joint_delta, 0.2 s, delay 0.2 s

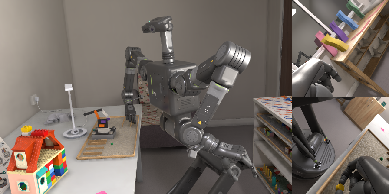R joints 12 110 -89 103 -2 44 16, 61 -488 27, 0 1 -100, 18 98 1, 4, tips 18 33 106, 19 58 108, 7 45 63, -10 43 56, -22 42 51. L joints 8 119 -62 126 63 -89 158, 46 622 170, -37 25 -89, 52 -74 -42, 35, tips 15 -12 124, 15 -81 125, 7 -44 74, -10 -41 66, -22 -39 60. Torso joints 283. Base. Camera 665 1323 696, -35 -90 -24, -92 38 -7

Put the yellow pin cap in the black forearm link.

R491511517448540636576496t501503498i501495497m500499501r500500500l500500500 L500500500500500499500501t500500500i500500500m499500499r500500500l500500500 B500500500
